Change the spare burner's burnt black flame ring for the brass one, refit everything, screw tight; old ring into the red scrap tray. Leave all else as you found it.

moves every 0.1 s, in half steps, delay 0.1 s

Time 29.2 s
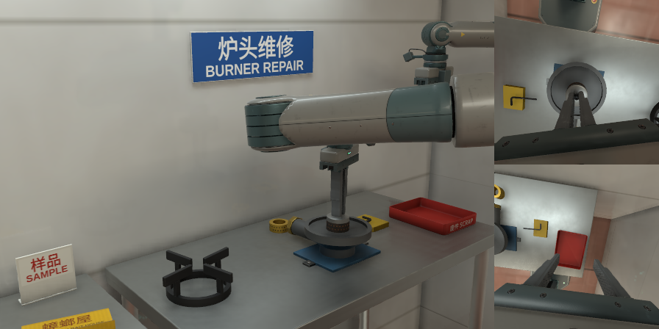C514 R637570637500600500579500562084e722506633 L557612564500600500452500412012e514540491

L501498498500350500500
L501498498500356500500e502510501
L501498498500394500500
hold
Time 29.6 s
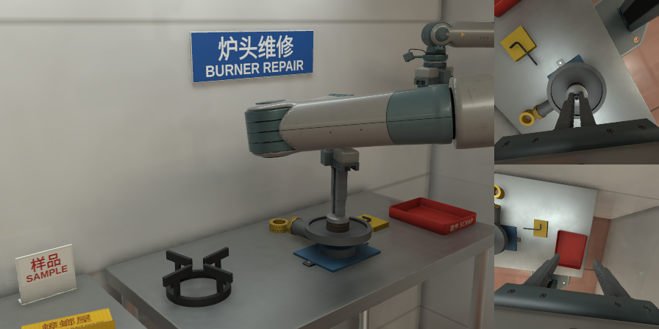C514 R637570637500600500579500562084e722506633 L557612564500600500532500405012e514543491

hold
hold
hold
L499498497500498500500
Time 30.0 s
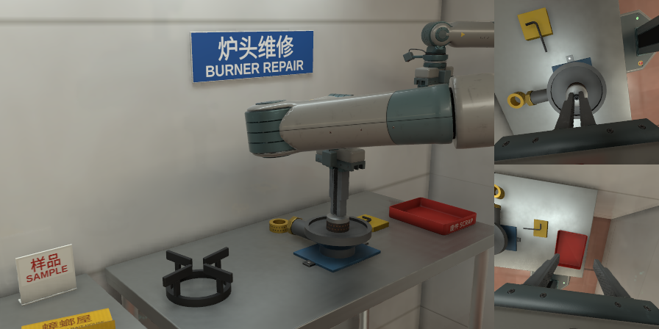C514 R637570637500600500579500562084e722506633 L557612565500600500555500417012e514543491

hold
hold
L499498497500524500512
L499498497500550500500
L501498498500588500500
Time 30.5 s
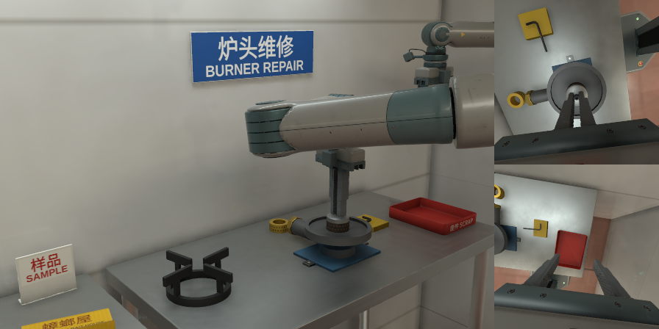C514 R637570637500600500579500562084e722506633 L557612565500600500554500416017e514543491

L501498498500618500500
L501498498500638500500
L501498498500646500500e500486504
L501498498500648500500
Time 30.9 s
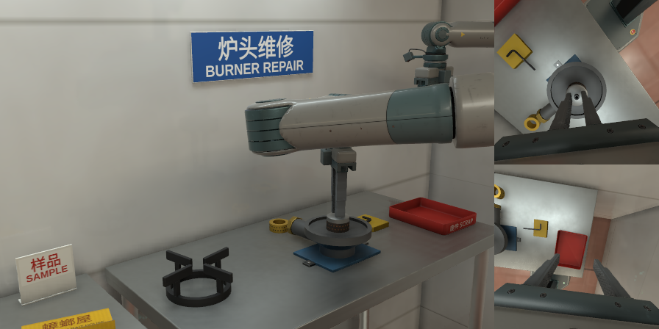C514 R637570637500600500579500562084e722506633 L557612564500600500501500400024e514542491

L501498498500650500500
L502498497500650500500
L502498497501652498500e499486502
L501498498501652498500
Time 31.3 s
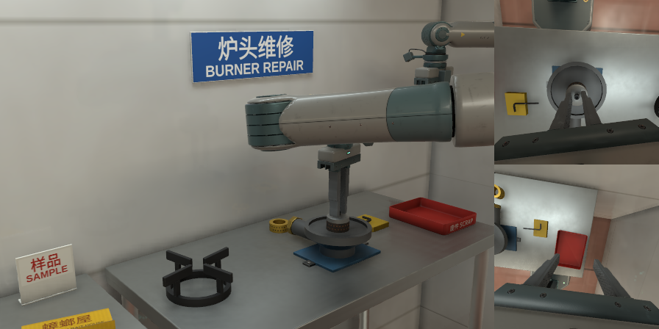C514 R637570637500600500579500562084e722506633 L557612565500600499427500431024e514540492

L499498497501652498500
L499498497500650500500
L499498497500650500500
L501498498500650500500e501490506
